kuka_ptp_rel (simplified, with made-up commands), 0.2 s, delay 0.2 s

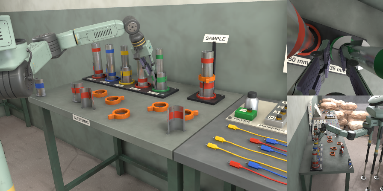R joints -47 95 82 85 96 77 123, 894 24 95, 41 -8 -91, 27 -94 21, 19. Torso joints 618. Base. Camera -59 -757 412, 71 62 -34, 65 -76 -5

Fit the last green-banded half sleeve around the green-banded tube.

PTP_REL {A1 -0.55, A2 0.77, A3 -0.72, A4 0.80, A5 -0.73, A6 0.74, A7 -0.31}
GRIP(18.4)
